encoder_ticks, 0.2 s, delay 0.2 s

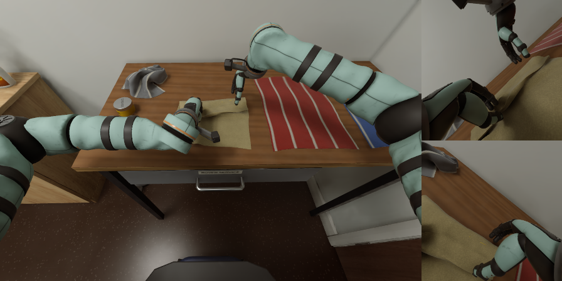R joints 91 45 -60 81 93 -89 86, 653 -84 170, -17 17 -97, 98 -1 -17, 57, tips 12 5 105, 18 74 105, 3 74 105. L joints 85 45 -75 115 41 -97 127, 594 37 142, 46 -11 -88, -89 0 -46, 12, tips 13 -27 104, 18 -52 105, 4 -52 105. Torso joints 147. Base. Head 0 39. Camera 212 0 525, 59 0 -81, 0 -100 0
3088,2555,1361,2965,3105,1030,3026,57,12,5,105,18,74,105,3,74,105,3010,2561,1194,3352,2516,948,3488,12,13,-27,104,18,-52,105,4,-52,105,147,0,0,2048,2047,2491

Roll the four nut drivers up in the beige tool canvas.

3089,2556,1361,2966,3106,1029,3027,57,12,5,105,18,74,105,4,74,105,3053,2582,1211,3334,2622,990,3442,23,13,-20,104,18,-58,105,3,-58,105,147,0,0,2048,2046,2491
